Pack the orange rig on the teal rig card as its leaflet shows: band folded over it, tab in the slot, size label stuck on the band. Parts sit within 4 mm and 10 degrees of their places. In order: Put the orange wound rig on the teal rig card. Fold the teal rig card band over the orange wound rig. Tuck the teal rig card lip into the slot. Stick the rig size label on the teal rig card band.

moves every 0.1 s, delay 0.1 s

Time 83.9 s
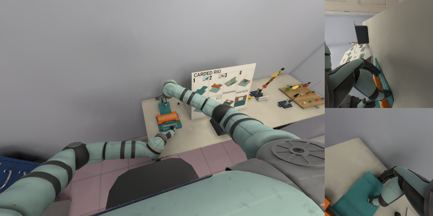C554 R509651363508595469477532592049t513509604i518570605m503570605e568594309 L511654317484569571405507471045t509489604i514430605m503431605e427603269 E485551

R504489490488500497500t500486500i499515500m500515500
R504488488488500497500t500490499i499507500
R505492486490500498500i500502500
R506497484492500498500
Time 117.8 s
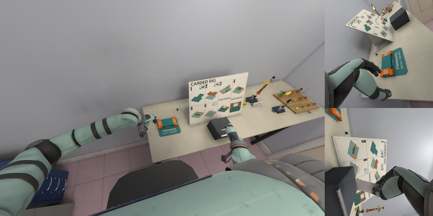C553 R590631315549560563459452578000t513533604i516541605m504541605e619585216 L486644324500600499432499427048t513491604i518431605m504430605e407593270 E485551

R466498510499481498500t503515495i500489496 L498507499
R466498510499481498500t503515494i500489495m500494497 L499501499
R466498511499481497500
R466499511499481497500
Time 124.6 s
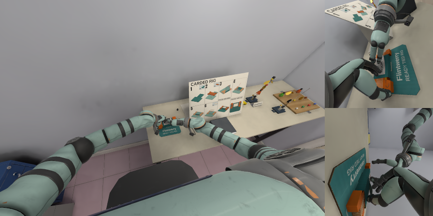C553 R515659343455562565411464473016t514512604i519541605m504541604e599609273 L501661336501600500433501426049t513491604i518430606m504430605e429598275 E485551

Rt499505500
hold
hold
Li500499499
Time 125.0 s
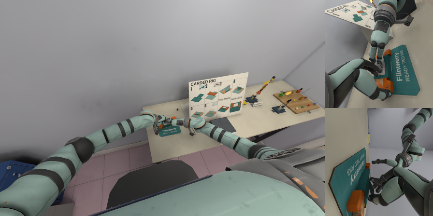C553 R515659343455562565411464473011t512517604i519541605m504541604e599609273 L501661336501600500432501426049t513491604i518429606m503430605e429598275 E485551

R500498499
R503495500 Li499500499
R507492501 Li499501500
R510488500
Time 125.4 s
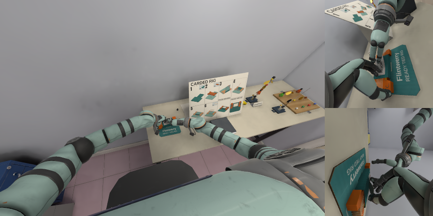C553 R516658343456562565411464473011t512517604i519541605m504541604e600608273 L501661336501600500432501426049t513491604i518429605m503430605e429598275 E485551

R513484497 L498501499500499501500m500499500
R514478493 L499498498500494501500
R513473488 L502495497499489500500
R513470481 L510495498499486500500
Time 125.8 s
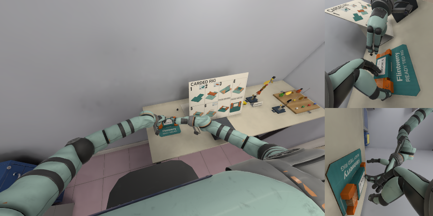C553 R522650341456562565411464473011t512517604i519541605m504541604e609601271 L502661335500600500437500422049t513491604i517430605m503430605e429600274 E485551

R512469476 L515497499500485500500m500501500
R510472475501499501500 L512501499501490500500
R507477476 L505505499
R503485482 L501504499
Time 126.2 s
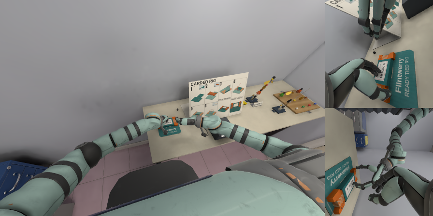C553 R527638332455561565411464473011t512517604i519541605m504541604e619592265 L506661335500600500451500413049t513491604i517430605m503430605e436603272 E485551

R501492489 L499502499
R500496495500500500500 L500498499i501501500
L501494499i501501501m501499501
L508494501
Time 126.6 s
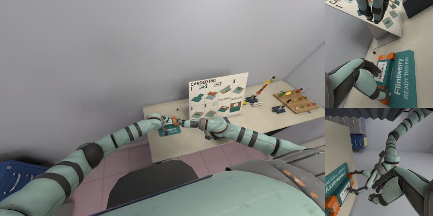C553 R528636328455561565411464473011t512517604i519541605m504541604e621590264 L507661336501600500451501413048t513491604i518430605m503431605e436603272 E485551

L514497502
L512501501
R499498498 L505505500
L500504499
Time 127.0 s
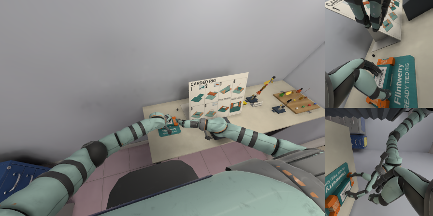C553 R528636327455561565411464473011t512517604i519541605m504541604e621590263 L512661336500600500451500413048t513491604i518431606m504430606e441602273 E485551

hold
L499498499i500499499
L501495499
L504494500
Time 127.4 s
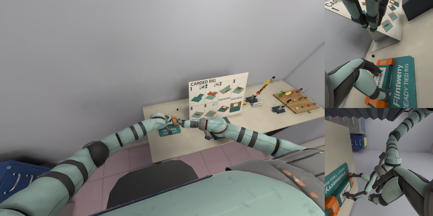C553 R528636328455561565411464473011t512517604i519541605m504541604e621590264 L512661337501600500451501413048t513491604i518431605m504430606e441602273 E485551

L506496500
L505502500
L502505500
L500504499
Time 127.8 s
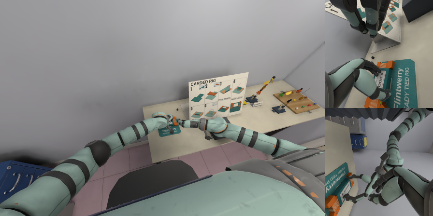C553 R528635327455561565411464473011t512517604i519541605m504541604e621590263 L514661337500600500451501413048t513491604i518430605m504430605e444602274 E485551

hold
hold
Lm500499500
hold
Li500500501
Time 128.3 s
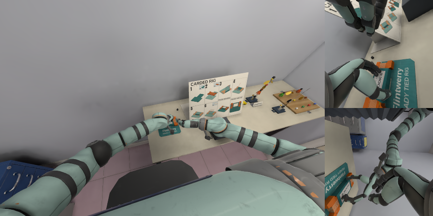C553 R528636328455561565411464473011t512517604i519541605m504541604e621590264 L514662337501600501451501413048t513491604i518430605m504431604e444602274 E485551

R501498498t500509500i500506501m499511501 L499500498t500503500i500498501m500496501
R506496495t500503500i500517500m499514500 L498491497t500508500i500491501m499489501
R512493491t500496500i500519501m499517501 L495481495t500514500i499485499m500485500e488496503
R513492490t500487500i499523500m500516500 L486475487t500513500i500488500
R510494491t500483500i499522500m500517501 L477474478i500492500
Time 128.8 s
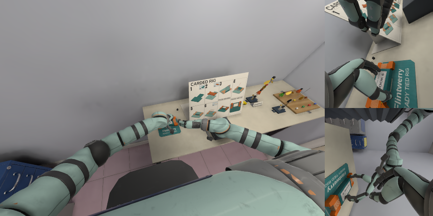C553 R532634325455562565411464473025t512519605i519557606m503556605e623588258 L513656335501600501451501413069t513501605i518419605m503419605e438602273 E485551

R504496495t500486500i499517500m500518500 L472475473
L470476472
R500499499 L472479475i500501500
L476482478
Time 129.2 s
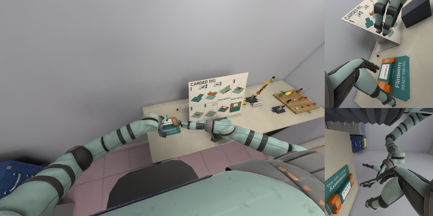C553 R534633324455561565411464472059t512504605i518576606m503575605e624587257 L501646325501600501451501413079t513507604i518415606m504415605e422604267 E485551

L482485482
L487489486
L492493492
hold
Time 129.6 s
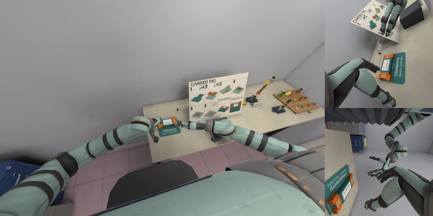C553 R534633324455561565411464473061t512502605i518576606m503576605e624587257 L494641318500600501451501413077t513507604i518419607m504415605e416605264 E485551

hold
R499498499
hold
hold
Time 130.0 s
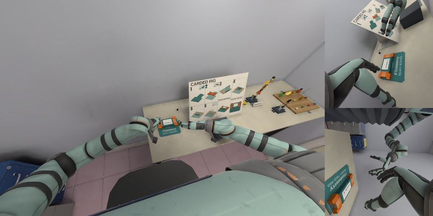C553 R534633324455561565411464473061t512502605i518576606m503576605e624587257 L494641318500600500451500413077t513507604i518419607m504415605e416605264 E485551

R499498498
L499498499
hold
hold
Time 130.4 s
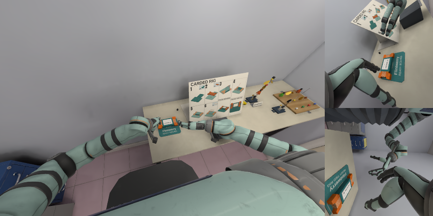C553 R534633324455561565411464473061t512502605i518576606m503576605e624587257 L494640318500600500451500413077t513507604i518419607m504415605e416604264 E485551

hold
hold
hold
hold
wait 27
done
